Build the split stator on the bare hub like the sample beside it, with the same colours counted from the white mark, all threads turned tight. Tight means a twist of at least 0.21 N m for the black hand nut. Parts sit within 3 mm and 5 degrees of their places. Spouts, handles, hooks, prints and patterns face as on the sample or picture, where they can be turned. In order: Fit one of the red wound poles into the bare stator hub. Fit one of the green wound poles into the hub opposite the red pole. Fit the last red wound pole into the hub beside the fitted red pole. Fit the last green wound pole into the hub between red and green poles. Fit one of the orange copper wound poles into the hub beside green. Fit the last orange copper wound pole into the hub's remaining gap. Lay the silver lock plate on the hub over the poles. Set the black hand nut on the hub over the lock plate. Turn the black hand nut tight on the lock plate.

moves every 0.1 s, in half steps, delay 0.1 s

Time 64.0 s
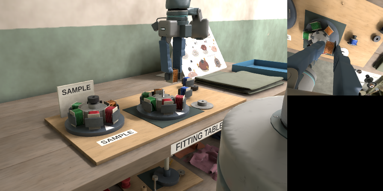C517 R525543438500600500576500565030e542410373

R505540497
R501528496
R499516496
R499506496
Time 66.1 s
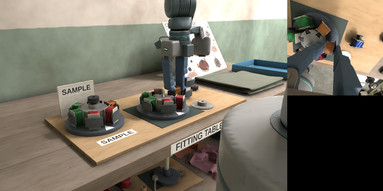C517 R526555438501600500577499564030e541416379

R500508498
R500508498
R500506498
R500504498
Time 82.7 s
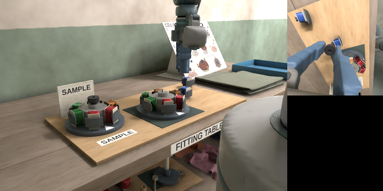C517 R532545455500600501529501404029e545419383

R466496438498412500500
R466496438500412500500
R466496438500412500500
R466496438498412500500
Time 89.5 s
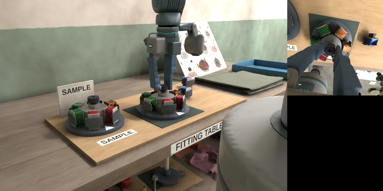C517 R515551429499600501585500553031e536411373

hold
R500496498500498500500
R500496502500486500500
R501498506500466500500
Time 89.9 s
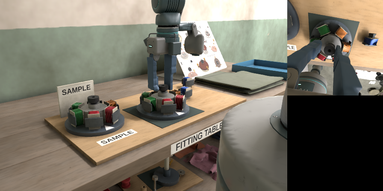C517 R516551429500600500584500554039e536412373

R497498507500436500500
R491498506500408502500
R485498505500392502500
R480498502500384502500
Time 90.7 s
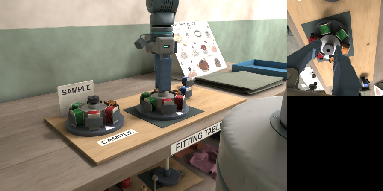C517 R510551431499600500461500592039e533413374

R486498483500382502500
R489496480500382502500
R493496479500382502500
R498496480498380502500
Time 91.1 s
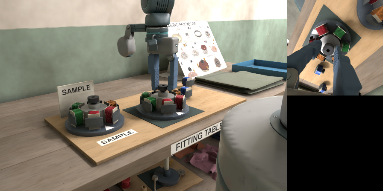C517 R508551427500600500405500530039e531412372

R502498479498380500500
R506498480500382500500
R510498481500382500500
R515498482498382500500
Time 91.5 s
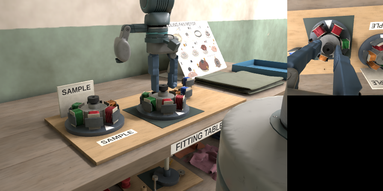C517 R508551424500600500416500446039e532411370

R516498488498382500500
R519498492500380500500
R520498496500380500500
R520496500498382500500
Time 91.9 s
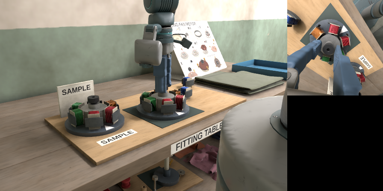C517 R512551422501600500487500401039e533409370

R519498504498382500500
R518498506500380500500
R514498509500380500500
R511498512500382500500
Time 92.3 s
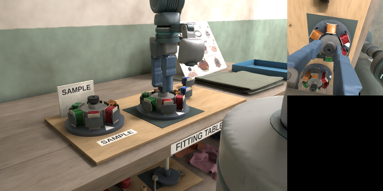C517 R516551423501600500568500426039e535410370

R507498515500386500500
R503498516500396502500
R498496511500422502500
R495496503500450500481
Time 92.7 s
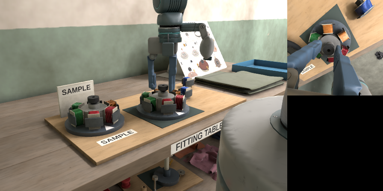C517 R517551427500600500600500496039e536411372

R494496499502476500500
hold
R500498498
hold
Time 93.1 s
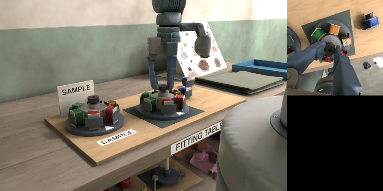C517 R516551427500600501599500512029e536411372

hold
R499498496500516500500
R501498494500534500500
R500498490500564500500
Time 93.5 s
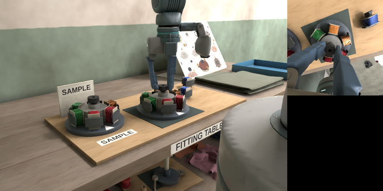C517 R516551427500600501600499501029e536411372

R497498486500592500500
R495498485500610500500
R491498486500616500500
R489498486502618500500
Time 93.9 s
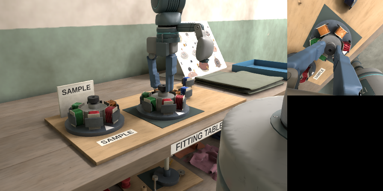C517 R515551424501600500573500432029e535410371

R487498488500618500500
R484498491500618500500
R483498496500618500500
R483498498500618500500
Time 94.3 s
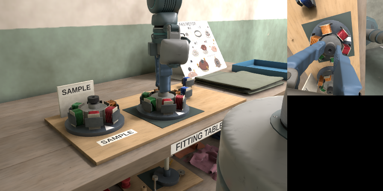C517 R513551423501600500496500400029e533410370

R484498502502618500500
R485498505502620500500
R485498507502620500500
R488498511502618500500
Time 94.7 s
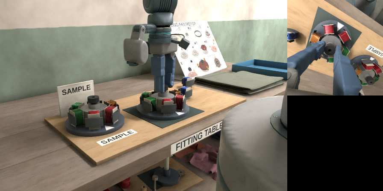C517 R510551424500600499420499439029e532411371

R492498512502618500500
R495498513502618498500
R499498513502618498500
R503498514502620498500
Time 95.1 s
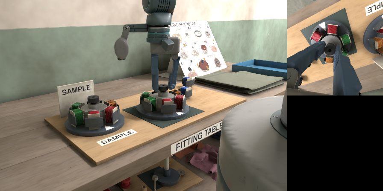C517 R509551427499600498402499521029e532412372

R505498513502620498500
R508498510501618496500
R510498508501618496500
R513498505499620496500
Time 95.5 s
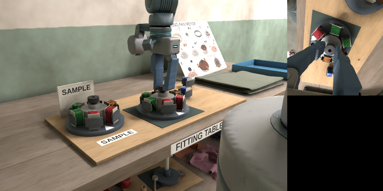C517 R510551430498600500453499589029e533413373

R515498503500620498500
R514498499500618498500
R516498497500618498500
R513498493500614498500
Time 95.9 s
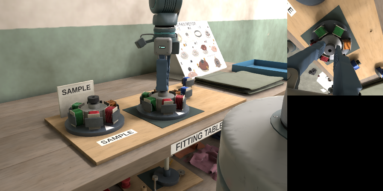C517 R514551430498600501538500593029e535412373

R512498491498604498500
R508498492498578498500
R505498493498550498500
R503498495498526498500
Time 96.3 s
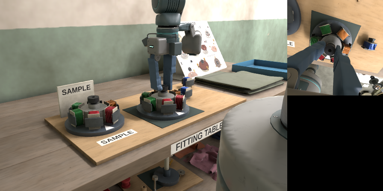C517 R515551429499600501583500556029e536411373

R502498498
hold
hold
R500498498500498500510
hold
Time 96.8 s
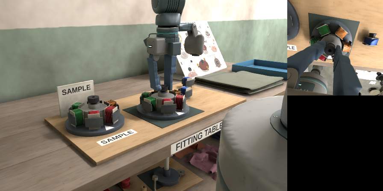C517 R515551429500600501585500552029e536412373

hold
hold
R502498500500492500500
R503498503500478500500
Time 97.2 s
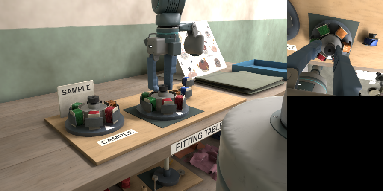C517 R515551429500600501585500553039e536412373

R499498506500452500500
R493496508500420500500
R487496507500398500500
R482498504500386502500
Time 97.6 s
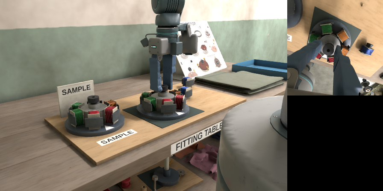C517 R515551431500600500554500584039e535413374

R480498500500382502500
R479496497500382502500
R482496492500380502500
R483498487500380502500
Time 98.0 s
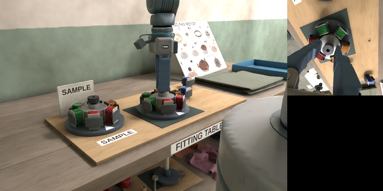C517 R511551431499600500472500596039e533413374

R486498485500382500500
R488498482500382500500
R491498479498380502500
R495496479498380502500
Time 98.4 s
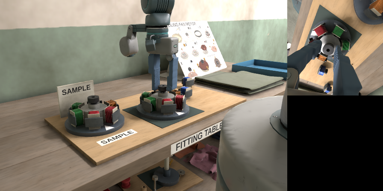C517 R508551428500600499408500539039e531413373

R502496479500382502500
R505498478500382500500
R508498480498380500500
R511498483498380500500
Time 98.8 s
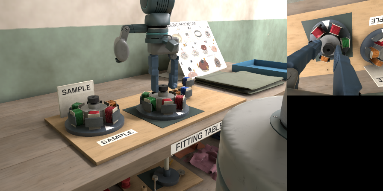C517 R508551424500600500411500455039e531411371

R515498486500382500500
R518498490500382500500
R519496494498380500500
R520496498498380500500
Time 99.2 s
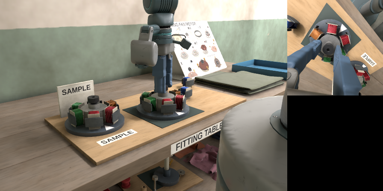C517 R511551422501600500478500403039e533410370

R519498502500382500500
R517498504500382500500
R516498509500380500500
R515498511500380500500
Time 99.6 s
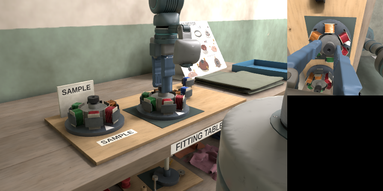C517 R515551423501600500560500420039e535410370

R511498514500384500500
R505498515500388500500
R499498513500408500500
R495496507500436500500
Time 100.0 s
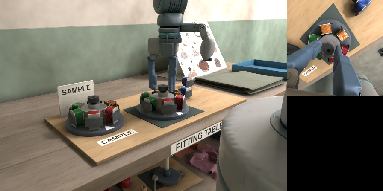C517 R517552426500600501600500491039e536411372

R494496501500464502481
R496496499
R498498498502496500500
hold
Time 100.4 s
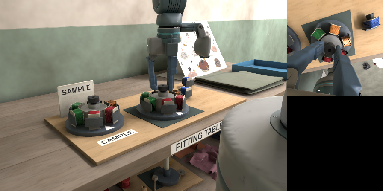C517 R516551427500600500599500514030e536411372

hold
R500498498500502500500
hold
hold
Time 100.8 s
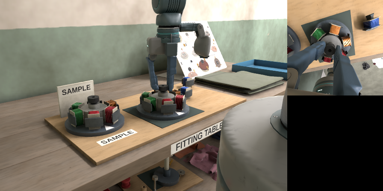C517 R516551427500600501599500514029e536411372

R501498496500516500500
R501498494500536500500
R500498490500566500500
R497498486500592500500
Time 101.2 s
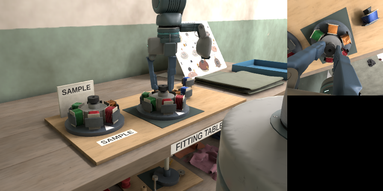C517 R516551426500600501599500488029e536411372

R495498485500608500500
R491498486500616498500
R489498486500620498500
R485498489500620498500
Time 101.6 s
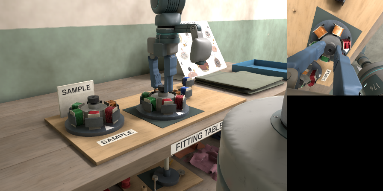C517 R515551424501600501558500419029e535410371

R484498491500618500500
R483498496500618500500
R483498498500618500500
R484498502500618500500
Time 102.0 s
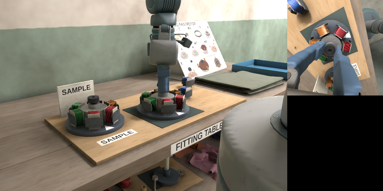C517 R512551423501600499475500403029e533410370

R485498505502620500500
R485498507502620500500
R488498511502618500500
R492498512502618500500
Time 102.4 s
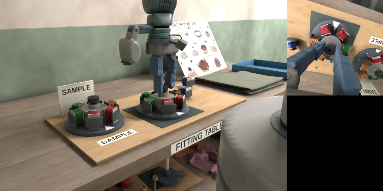C517 R509551425500600498410499457029e532412372

R495498513502620498500
R499498513502620498500
R503498514502618498500
R505498511502618498500
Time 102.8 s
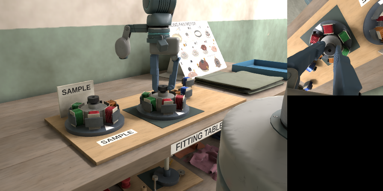C517 R509552428498600499409499542029e532413373

R508498510501620496500
R512498508499620496500
R513498505499620496500
R515498503499618496500
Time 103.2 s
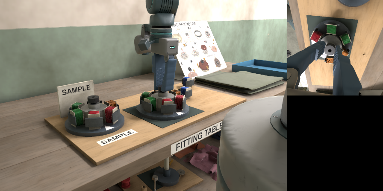C517 R511552430498600500474499597029e534413374

R514498499500618498500
R516498497500618498500
R513498493500614498500
R512498491500606498500
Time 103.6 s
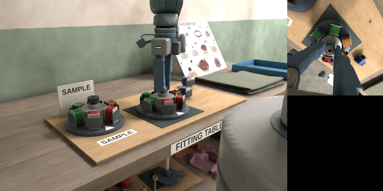C517 R514552430499600501556500583029e535412373

R508498492498580498500
R505498493498550498500
R501498496500524498500
hold
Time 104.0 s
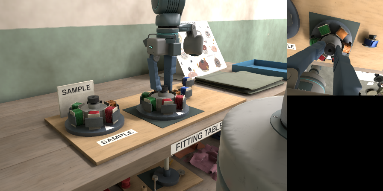C517 R515552429500600501585500553029e535412373

hold
R500498498500500500500
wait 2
R500498498500500500510
hold
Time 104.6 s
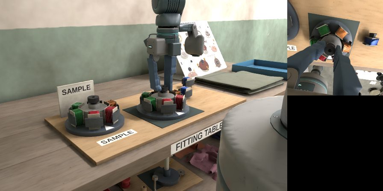C517 R515552429499600501585500552029e536412373

hold
hold
R500498498500496500500
R502498502500484500500
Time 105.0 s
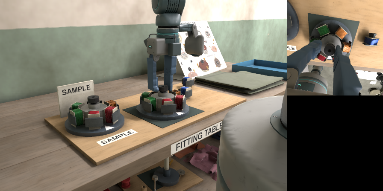C517 R515552429499600501585500553039e536412373

R503498505500466500500
R497496507500438500500
R489496507500412500500
R484498503500394502500
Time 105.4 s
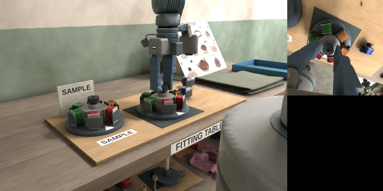C517 R515552431500600500556500583039e535413374

R482498502500386502500
R482496500500382502500
R481496496500382500500
R481498490500382502500
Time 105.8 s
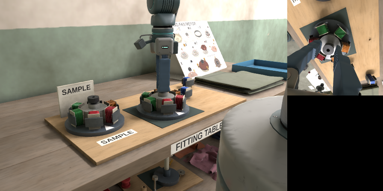C517 R511552431499600500474500597039e533413374

R482498485500382502500
R486498483500382502500
R490498482500384500500
R494498481500384500500
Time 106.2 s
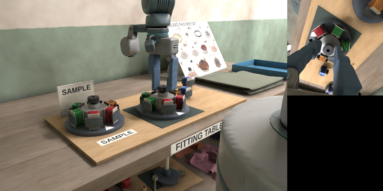C517 R508552428500600500410500543039e531413373

R498496480498382502500
R502496479498382502500
R506496480498384500500
R508498482500384500500
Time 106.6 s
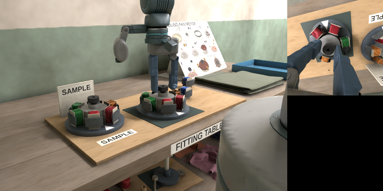C517 R508552424500600499408500460039e531412371

R511498483500384500500
R515498486498388500500
R516498490498398500500
R514498497500422500500
